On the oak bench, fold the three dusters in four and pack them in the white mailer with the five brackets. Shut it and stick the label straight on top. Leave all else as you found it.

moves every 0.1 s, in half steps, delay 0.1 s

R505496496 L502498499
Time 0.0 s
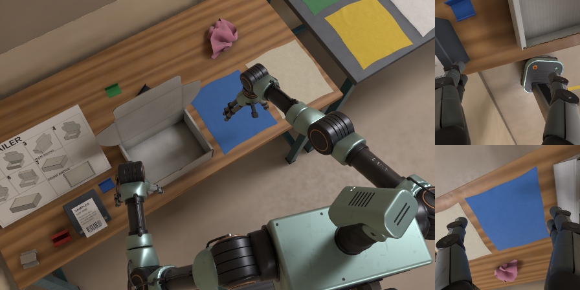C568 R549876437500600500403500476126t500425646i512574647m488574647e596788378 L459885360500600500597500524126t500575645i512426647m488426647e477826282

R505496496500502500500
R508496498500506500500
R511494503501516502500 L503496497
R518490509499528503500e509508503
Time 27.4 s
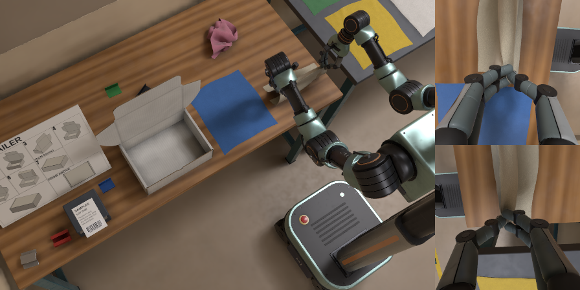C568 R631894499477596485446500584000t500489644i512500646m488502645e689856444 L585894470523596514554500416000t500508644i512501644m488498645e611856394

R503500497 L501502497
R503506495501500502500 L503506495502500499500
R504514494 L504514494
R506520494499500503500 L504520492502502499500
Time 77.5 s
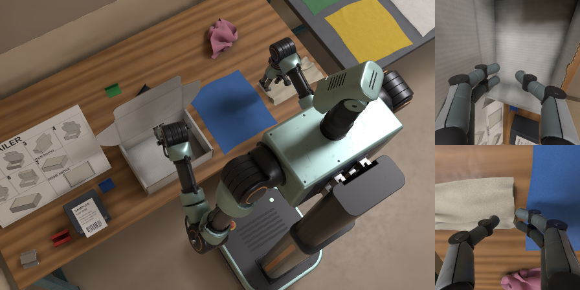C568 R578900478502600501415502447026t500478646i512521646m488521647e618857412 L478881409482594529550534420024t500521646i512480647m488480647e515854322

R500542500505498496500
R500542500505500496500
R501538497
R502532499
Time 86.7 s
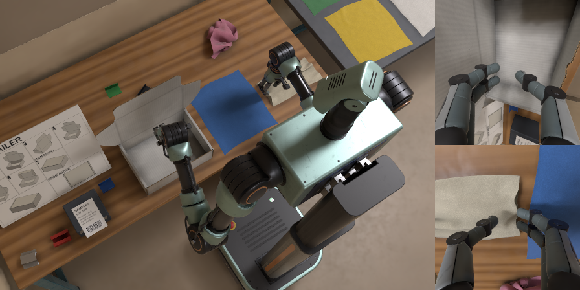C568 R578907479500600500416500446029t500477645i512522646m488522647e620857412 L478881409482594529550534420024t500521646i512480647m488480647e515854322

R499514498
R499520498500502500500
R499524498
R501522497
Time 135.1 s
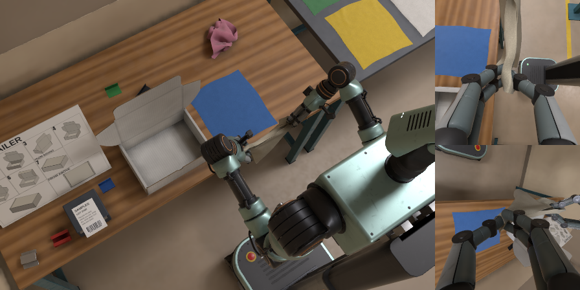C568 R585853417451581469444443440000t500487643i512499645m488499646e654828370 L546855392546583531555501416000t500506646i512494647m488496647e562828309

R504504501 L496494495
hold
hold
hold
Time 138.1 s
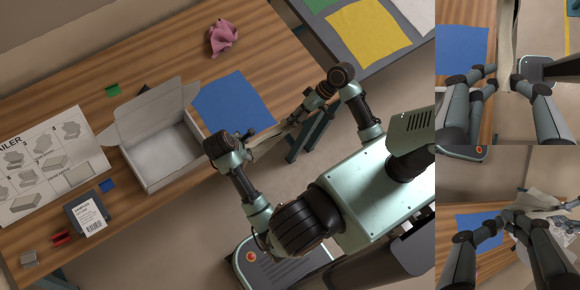C568 R585855417452582469442444441000t500487643i512498645m488499646e654828370 L546855392545585528554500416000t500501643i512475647m488494647e564827313

hold
hold
hold
hold
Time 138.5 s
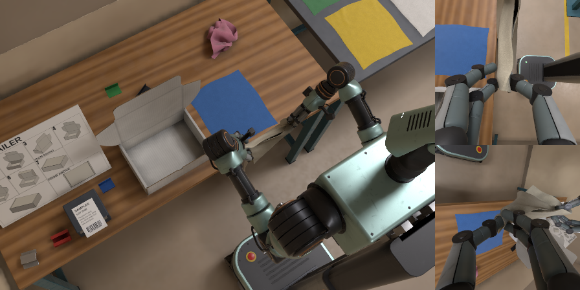C568 R585855417452582469442444441000t500487643i512498645m488499646e654828370 L546855392545585528554500416000t500501643i512475647m488494647e564827313

hold
hold
hold
hold
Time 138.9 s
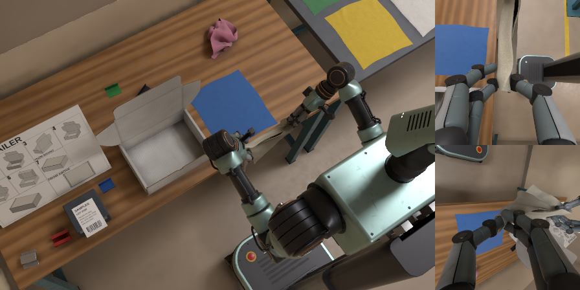C568 R585855417452582469442444441000t500487643i512498645m488499646e654828370 L546855392545585528554500416000t500501643i512475647m488494647e564827313

hold
hold
hold
hold
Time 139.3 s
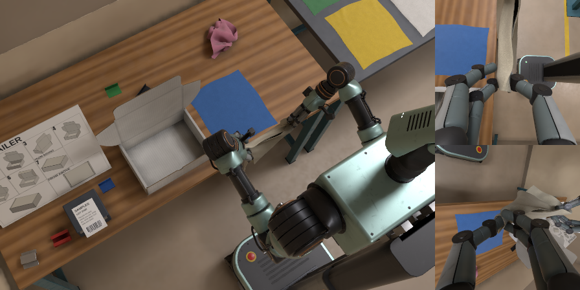C568 R585855417452582469442444441000t500487643i512498645m488499646e654828370 L546855392545585528554500416000t500501643i512475647m488494647e564827313

hold
hold
Lt500493494i500508500
Lt500516502i500510501
Lt500516502i500511501
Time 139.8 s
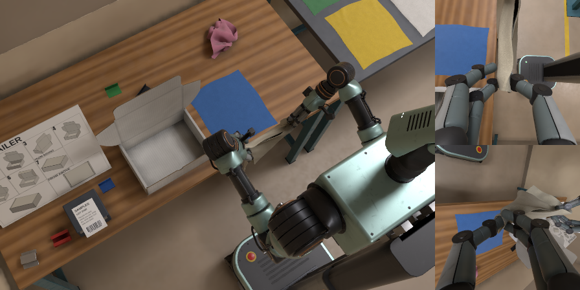C568 R585855417452582469442444441000t500487643i512498645m488499646e654828370 L546855392545585528554500416000t500501643i512477647m488495647e564827313

Lt500514502i500512499
hold
hold
hold
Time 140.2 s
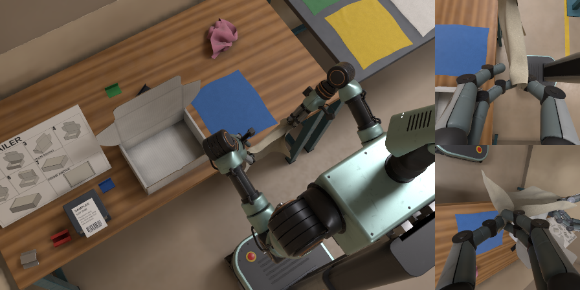C568 R585855417452582469442444441000t500487643i512498644m488499646e654828370 L546855392545585528554500416004t500521646i512490647m488510640e564827313

hold
hold
R502498499500502500500
hold
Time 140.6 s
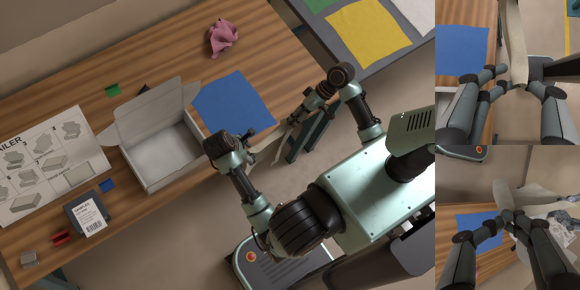C568 R585855417452582469442444441000t500487643i512498644m488499646e654828370 L546855392545585528554500416004t500522646i512492646m488512639e564827313

hold
hold
hold
hold
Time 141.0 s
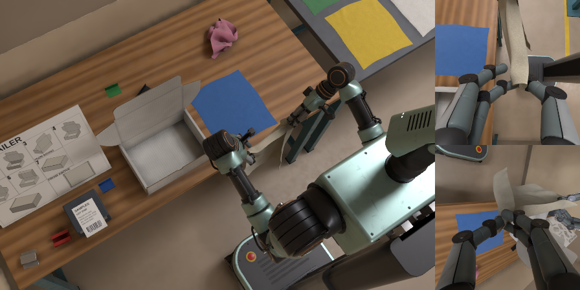C568 R585854417452582469441444442000t500487643i512498644m488499646e654828370 L546855392545585528554500416004t500522646i512492646m488512639e564827313

hold
hold
hold
hold
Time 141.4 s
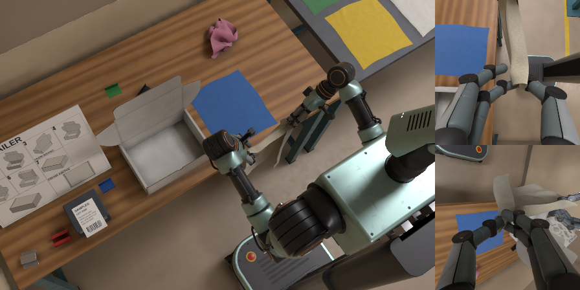C568 R585854417452582469441444442000t500487643i512498644m488499646e654828370 L546855392545585528554500416004t500522646i512492646m488512639e564827313

hold
hold
hold
hold
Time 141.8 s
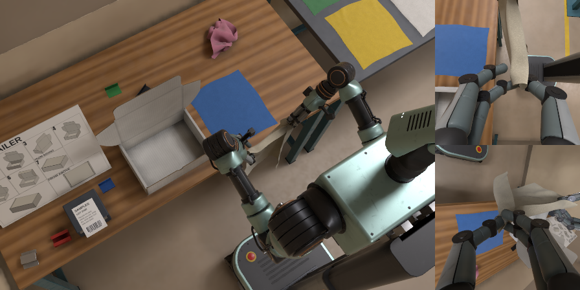C568 R585854417452582469441444442000t500487643i512498644m488499646e654828370 L546855392545585528554500416004t500522646i512492646m488512639e564827313

hold
hold
hold
Lt500498499i500504500m500488507
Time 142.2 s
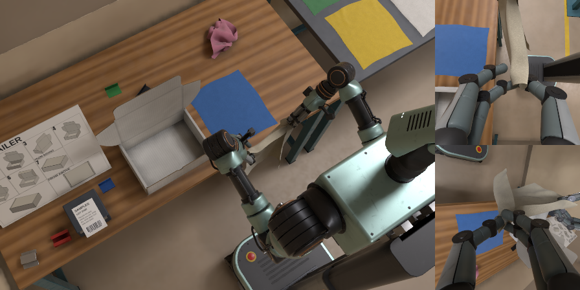C568 R585854417452582469441444442000t500487643i512498644m488499646e654828370 L546855392545585528554500416004t500522646i512492646m488512639e564827313

hold
Li500504500
Li500505500
Li500502500
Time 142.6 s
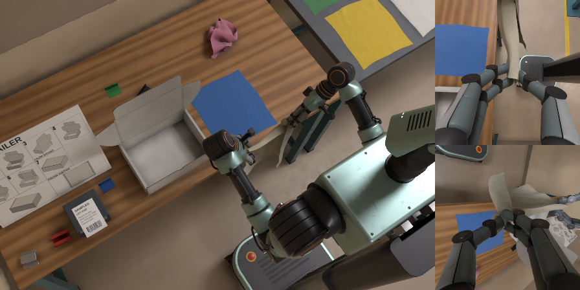C568 R585854417452582469441444442000t500487643i512498644m488499646e654828370 L546855392545585528554500416005t500521645i512495646m488502646e564827313

Lt500489497i500507497m500507497
Lt500478491i500514492m500516492
Lt500472486i500520488m500521488
Lt500475487m500519488
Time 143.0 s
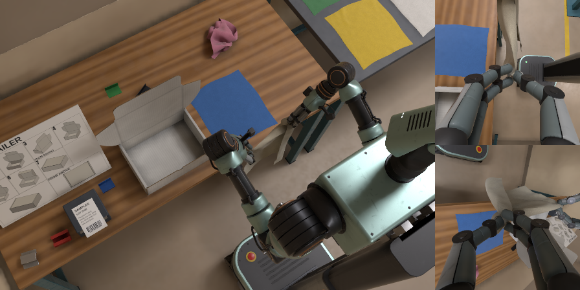C568 R585854417452582469441444442000t500487643i512498644m488499646e654828370 L546855392545585528554500416000t500515644i512501645m488503645e564827313

hold
hold
Li500517490
hold
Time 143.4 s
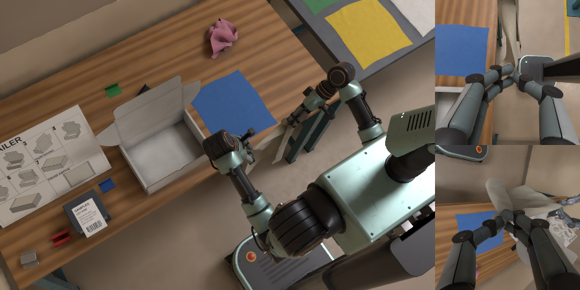C568 R585854417452582469441444442000t500487643i512498644m488499646e654828370 L546855392545585528554500416000t500513643i512502644m488503645e564827313

R501498497500496500500
R501498497503494501500
R499500498508488504500
R499500498511484507500
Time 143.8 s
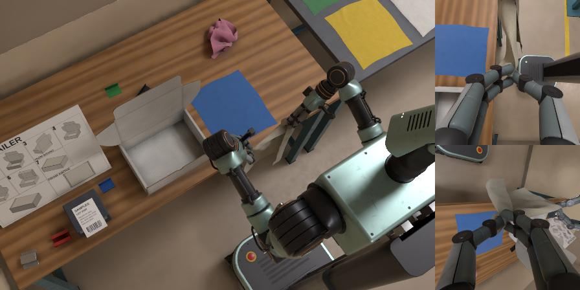C568 R585854417452582469443444440000t500487643i512498644m488499646e654828370 L546855392545585528554500416000t500513643i512502644m488503645e564827313

R501498497513480506500
R502498499513476508500
R501498497515476508500
R502498499515476508500
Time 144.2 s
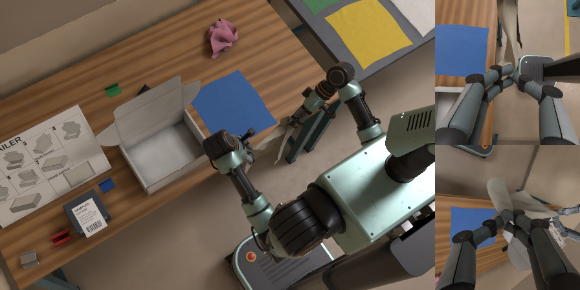C568 R585855417453582469455447428000t500487643i512498644m488499646e653828370 L546855392545585528554500416000t500513643i512502644m488503645e564827313

R501498497515474508500
R501498497515474508500
R499498498513476508500
R499498498513476508500
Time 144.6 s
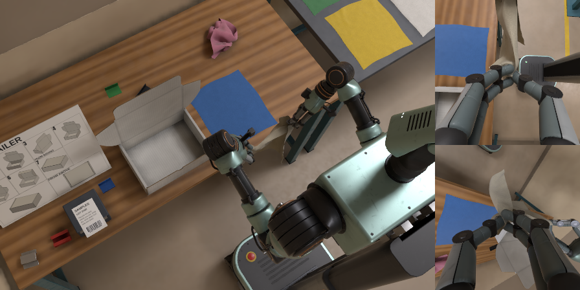C568 R585855417454583469474454415000t500487643i512498644m488499646e652828370 L546855392545585528554500416000t500513643i512502644m488504645e564827313

R502498499516474510500
R501498497516474510500 Lm500510493
R501498497513476508500
R501498497513476508500
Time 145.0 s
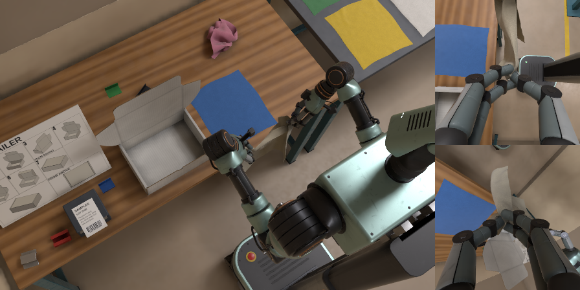C568 R585855417454583470493463407000t500487643i512498644m488498646e652828369 L546855392545585528554500416000t500511643i512501644m488511641e564827313

R502498499513478506500
R501498497513482506500
R499498498510486505500
R501498497505492503500
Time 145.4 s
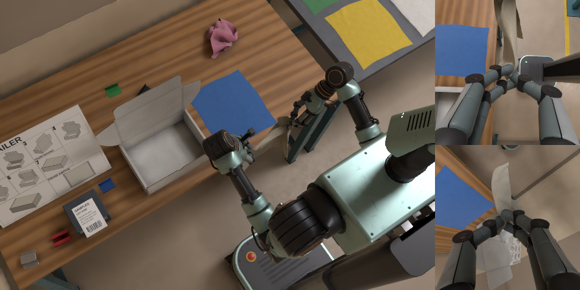C568 R585854417454584470507470405000t500488643i512498644m488498646e652828369 L546855392545585528554500416000t500511643i512501644m488511641e564827313

hold
hold
hold
hold
